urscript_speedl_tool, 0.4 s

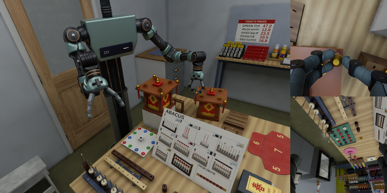R -205 398 576, 28 83 -49, 87 0 50, 126, tips 0 -75 146, 12 74 147, -12 74 147. L 303 564 953, -4 98 -18, -91 4 40, 11, tips 0 13 145, 12 -15 146, -12 -15 146. Base. Camera 795, -4 52 86, 100 8 0

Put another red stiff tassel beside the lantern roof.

speedl(in_tool([0.000, 0.000, 0.000, 0.00, 0.00, 0.00]), a=5) # right
rq_move(0) # right
set_thumb([0.000, 0.000, 0.000]) # right
set_index([0.000, 0.000, 0.000]) # right
set_middle([0.000, 0.000, 0.000]) # right
speedl(in_tool([-0.013, 0.003, 0.068, 0.00, 0.00, 0.00]), a=5) # left
rq_move(255) # left
set_thumb([0.000, 0.000, 0.000]) # left
set_index([0.000, 0.000, 0.000]) # left
set_middle([0.000, 0.000, 0.000]) # left
set_base([0.000, 0.000, 0.000])
